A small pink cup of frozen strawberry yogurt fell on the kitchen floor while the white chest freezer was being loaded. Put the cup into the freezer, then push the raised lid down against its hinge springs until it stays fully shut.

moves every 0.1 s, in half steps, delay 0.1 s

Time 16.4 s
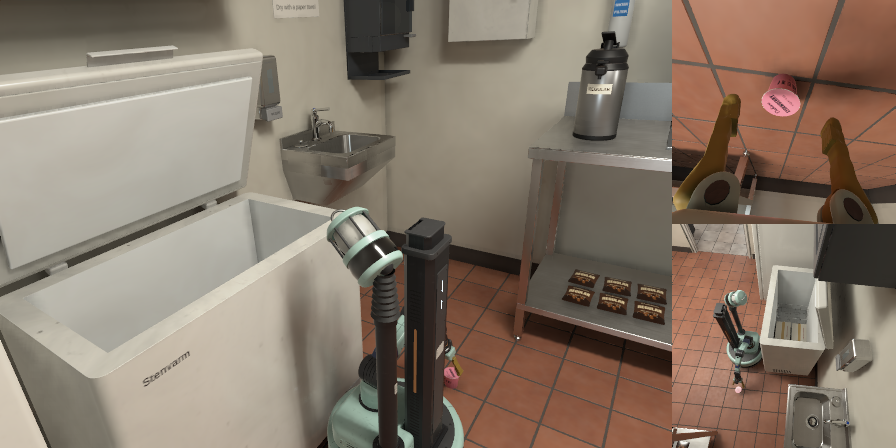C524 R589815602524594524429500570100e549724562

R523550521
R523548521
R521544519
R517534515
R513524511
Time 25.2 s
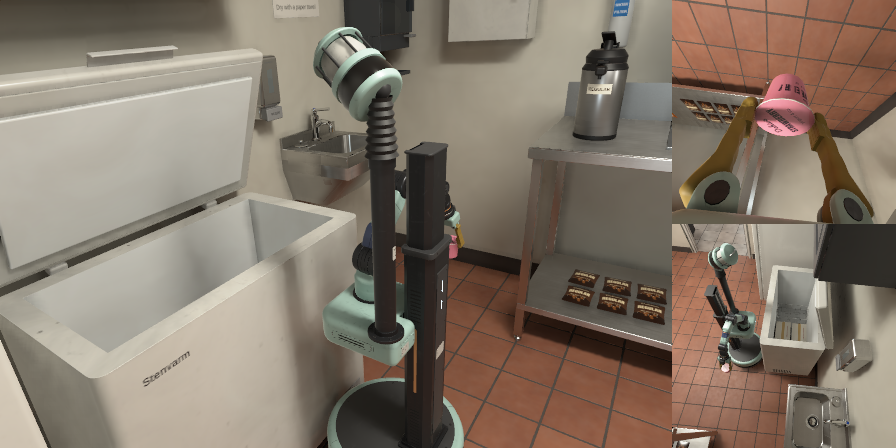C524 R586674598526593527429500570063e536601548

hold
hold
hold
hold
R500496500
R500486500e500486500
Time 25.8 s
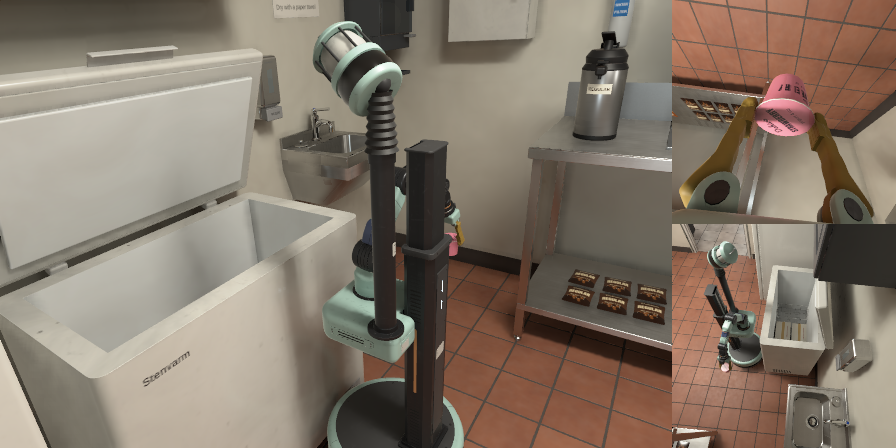C524 R586672598526593527429500570063e536601548

R500470500e500470500
R500456500e500458500
R500446500e498454498
R500446500e498454498
R500452500e498456498
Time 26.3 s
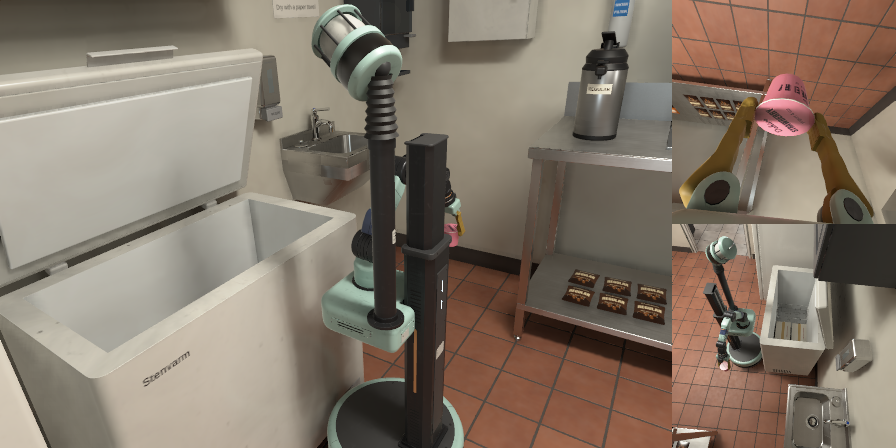C524 R586661598526593527429500570063e536590548

R500456500e500458500
R500458500e500458500
R500468500e502460502
R500484500e502474502
hold
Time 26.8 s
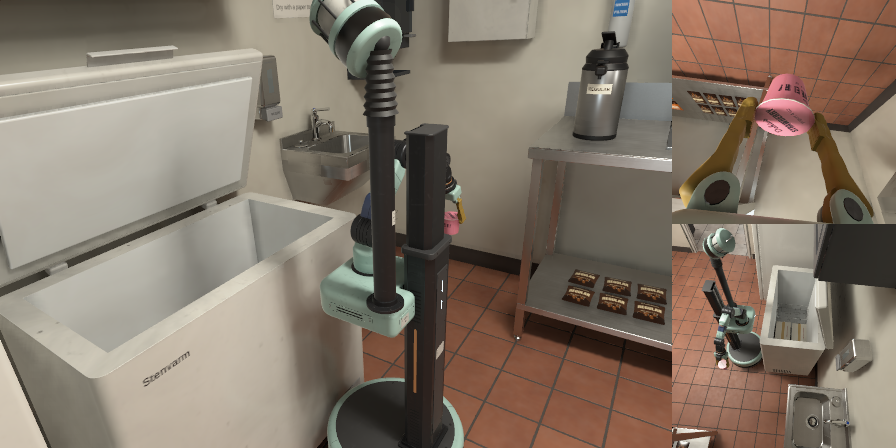C524 R586652598526593527429500570063e536581548

hold
hold
hold
hold
R483478511500494500500
R465458524500488500500
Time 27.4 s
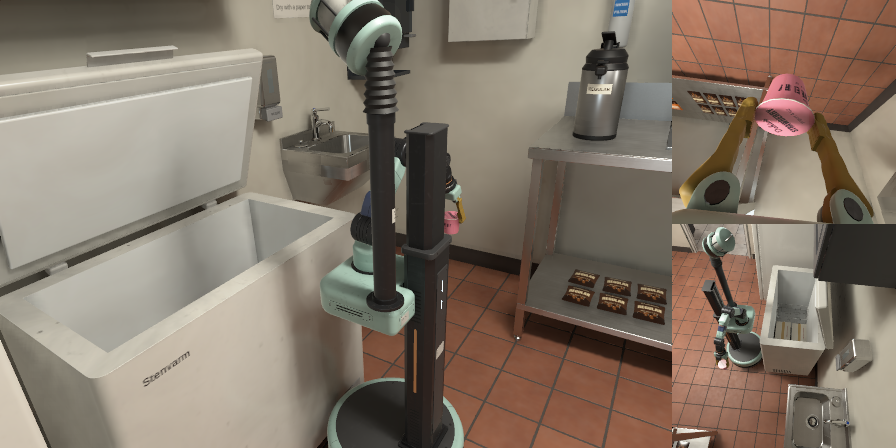C524 R585652598526593527429500570063e536580548

R450444535500484498500
R440440540502480500500
R431438545502476500500
R423440547500472502500
R415444548500470502500
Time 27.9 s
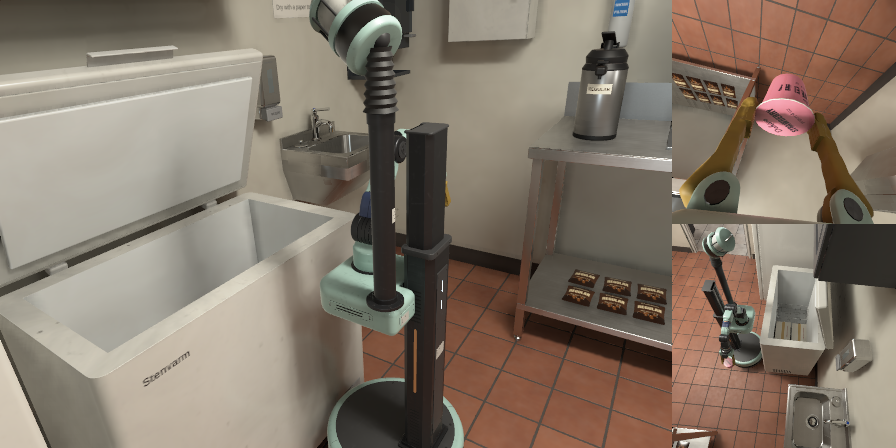C524 R571637608522592531418501557063e528577548

R411448548502470502500
R405452544502470500500
R400458540502468500500
R398464537502468502500
R396470533500468502500
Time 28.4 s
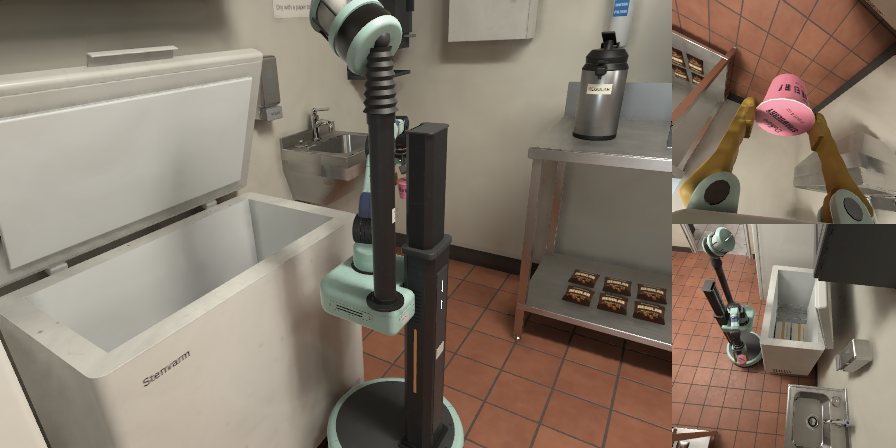C524 R546625620514592536406501533063e522577550

R394474527500468502500
R389478523500466502500
R387484515500466502500
R386488511500466502500
R386490505502466504500
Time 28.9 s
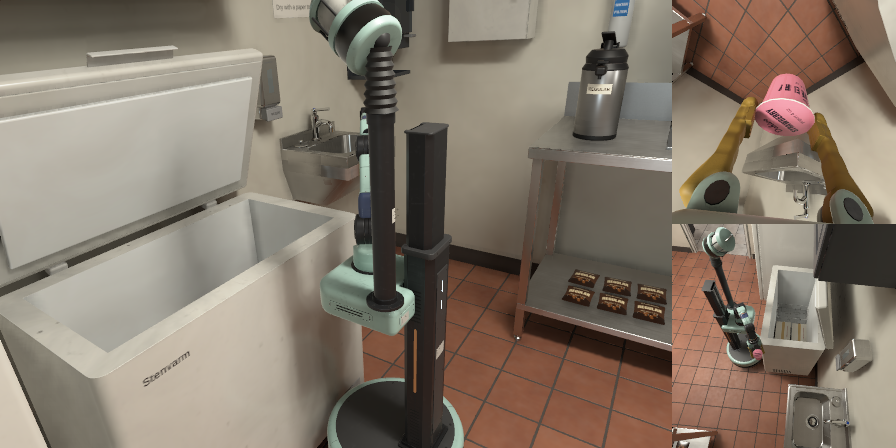C524 R518619626503592539400501505063e514579554

R386494499500466504500
R387498491500466502500
R387500485500466502500
R386502479500468502500
R388506473500468502500
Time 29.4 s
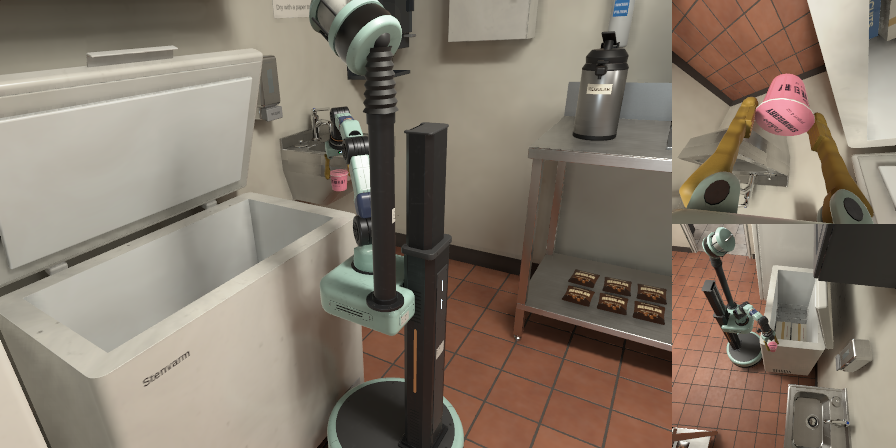C524 R488618624491592538403501475063e505580555

R392510467500468502500
R393512463500466502500
R397518457500468502500
R399522450500468502500
R404530446500468502500
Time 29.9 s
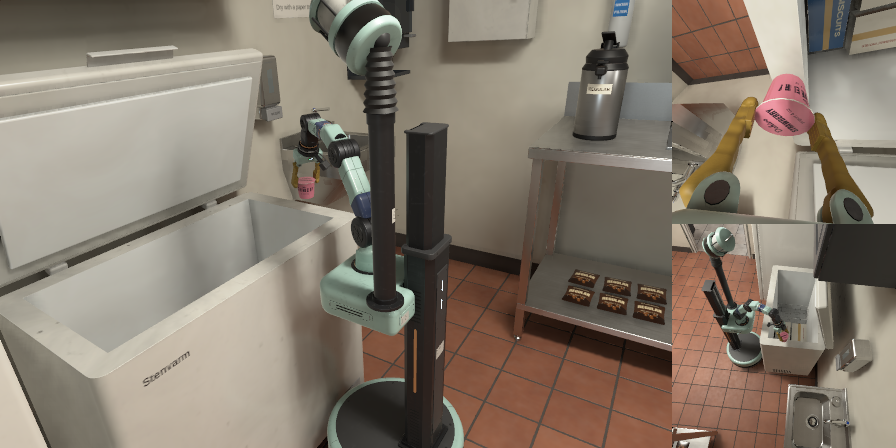C524 R460622615481592535414501449063e497580552

R410538446500470504500
R418552447500472504500
R429566450502476504500
R448584463502482504500
R465598478502488504500
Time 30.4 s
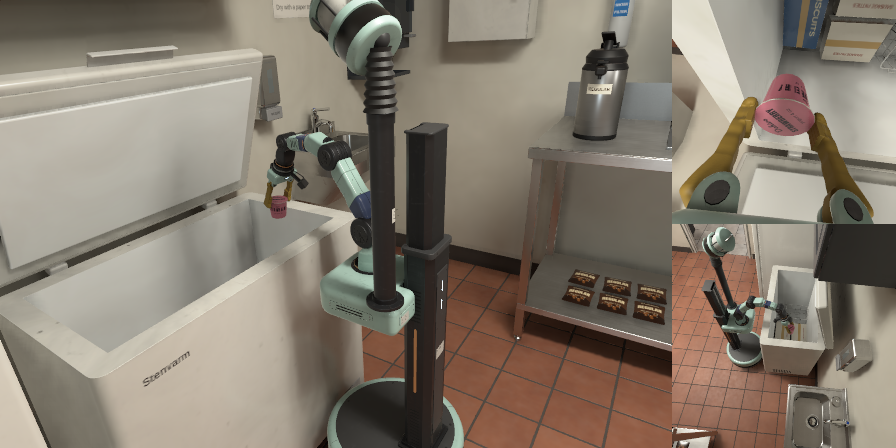C524 R439635602471591531428501430063e491580548

R481606491502494504500
R494610498
R500610500
R504610498
R506612496498500500500
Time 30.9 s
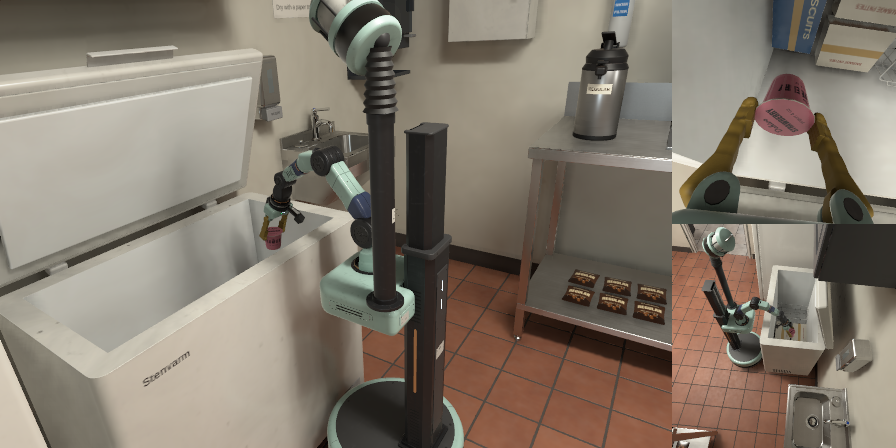C524 R435664600469590530431500428063e486587552

R506612496498500498500
R508612495498500496500
R508610493496500496500
R509610491496500496500
R509608491496500496500
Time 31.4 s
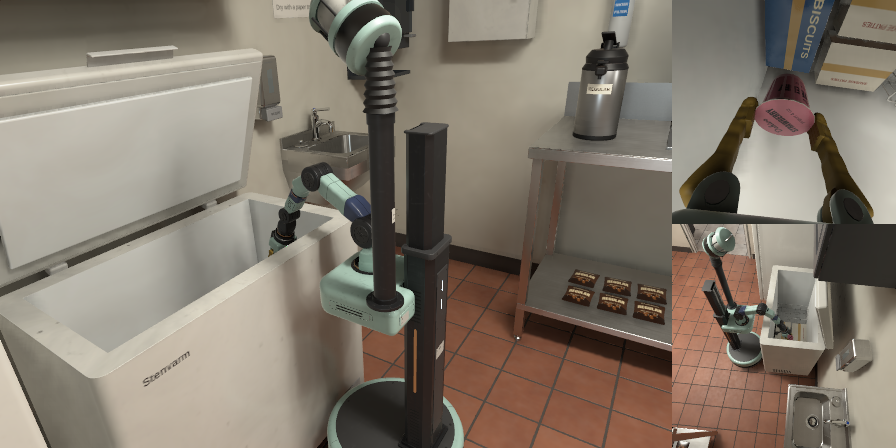C524 R437693599471591528431500428063e478603560

R509600491496500496500
R509588491496500496500
R509574491498500496500
R508562493498500496500
R506550494
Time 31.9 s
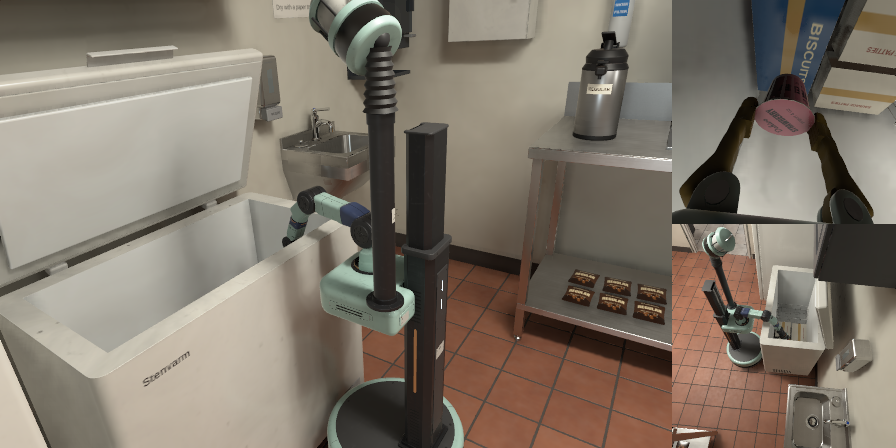C524 R439717597474593525431500428063e474621563

R506538496498500498500
R504520498
hold
hold
R500500500500500500519
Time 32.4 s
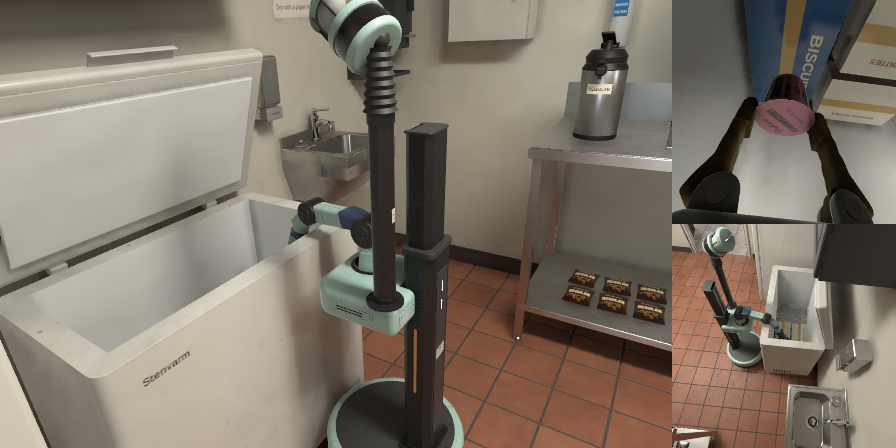C524 R439724596475594524431500427063e474625563

hold
hold
hold
hold
hold
hold
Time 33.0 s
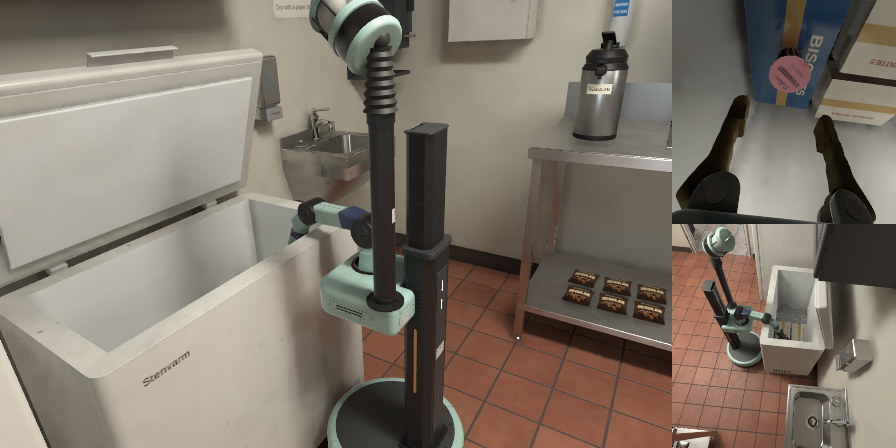C524 R439724596475594524431500427082e474625563

hold
hold
hold
hold
hold
